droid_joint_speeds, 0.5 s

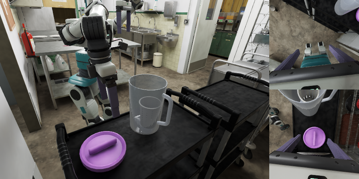R joints 117 13 116 57 56 82 69, 501 -561 1031, 8 7 -99, 76 -65 1, 115. L joints 132 9 -82 89 -48 102 -92, 305 -17 1226, 0 0 -100, 0 -100 0, 128. Torso joints 374. Camera 738 -940 1327, -31 83 -47, 93 37 3

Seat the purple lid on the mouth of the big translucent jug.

[-0.41, 0.16, 0.11, -0.14, 0.07, -0.28, -0.24, 0.10, 0.00, 0.00, 0.00, 0.00, 0.00, 0.00, 0.00, 0.00, 0.000]
